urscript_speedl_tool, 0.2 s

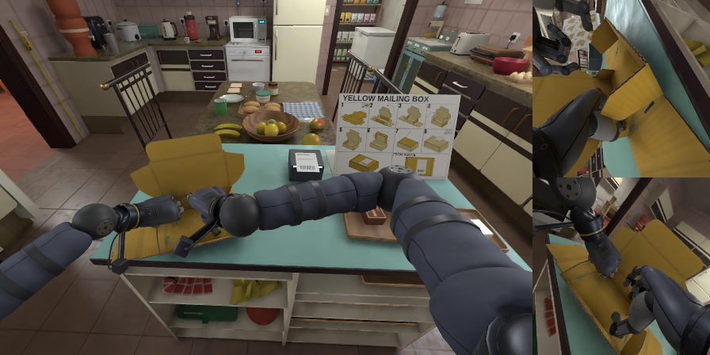R -161 441 364, -20 94 27, -65 -33 69, 36, tips 15 12 111, 15 82 112, 6 44 74, -10 40 66, -21 39 59. L -284 511 428, -20 77 60, -94 1 -34, 0, tips 13 -43 122, 17 -56 126, 4 -53 124, -12 -53 120, -28 -51 109. Base. Head -19 40. Camera 535, 0 64 77, 100 0 0

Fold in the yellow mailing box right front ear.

speedl(in_tool([0.106, -0.054, 0.005, -0.23, -0.13, 1.11]), a=5) # right
rq_move(160) # right
set_thumb([0.000, 0.000, 0.000]) # right
set_index([0.000, 0.000, 0.000]) # right
set_middle([0.000, 0.000, 0.000]) # right
set_ring([0.000, 0.000, 0.000]) # right
set_little([0.000, 0.000, 0.000]) # right
speedl(in_tool([0.000, 0.000, 0.000, 0.00, 0.00, 0.00]), a=5) # left
rq_move(255) # left
set_thumb([0.000, 0.000, 0.000]) # left
set_index([0.000, 0.000, 0.000]) # left
set_middle([0.000, 0.000, 0.000]) # left
set_ring([0.000, 0.000, 0.000]) # left
set_little([0.000, 0.000, 0.000]) # left
set_base([0.000, 0.000, 0.00])
set_head([0.00, 0.00])
